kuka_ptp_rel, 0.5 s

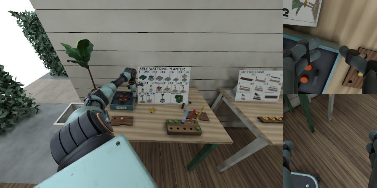R joints -57 12 137 0 -28 91, 306 -245 844, 78 7 -63, 17 -98 11, 126, tips 0 -75 146, 12 74 147, -12 74 147. L joints 18 62 67 62 -93 46, 453 637 924, 8 -7 -99, -42 -91 3, 32, tips 0 25 145, 12 -24 147, -12 -24 147. Torso joints 723. Base. Head 53 39. Camera 102 70 1498, 46 63 -63, 80 -59 0

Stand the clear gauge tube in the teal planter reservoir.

L: PTP_REL {A1 -5.51, A2 -2.08, A3 18.78, A4 4.07, A5 5.62, A6 19.41}
